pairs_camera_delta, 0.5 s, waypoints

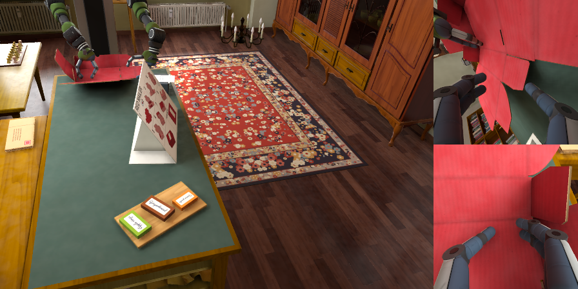R -726 -385 1925, 2 100 -1, -95 2 -32, 37, tips 0 -26 145, 12 25 147, -12 30 147. L -464 -413 1923, -78 63 -4, 57 73 38, 66, tips 0 42 145, 12 -40 147, -12 -41 147. Base. Camera 942, 6 -79 -61

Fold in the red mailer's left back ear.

R: position x=-3 y=+11 z=+13 rotation rx=+1.2 ry=-0.5 rz=+0.5 grip=+21 thumb thumb_x=+0 thumb_y=-19 thumb_z=+2 index index_x=+0 index_y=+0 index_z=+0 middle middle_x=+0 middle_y=+5 middle_z=+2 | L: position x=-40 y=+3 z=-11 rotation rx=-4.7 ry=+13.0 rz=+1.0 grip=+1 thumb thumb_x=+0 thumb_y=+0 thumb_z=+0 index index_x=+0 index_y=+0 index_z=+0 middle middle_x=+0 middle_y=+0 middle_z=+0 | base forward=+0 left=+0 turn_left=+0.0
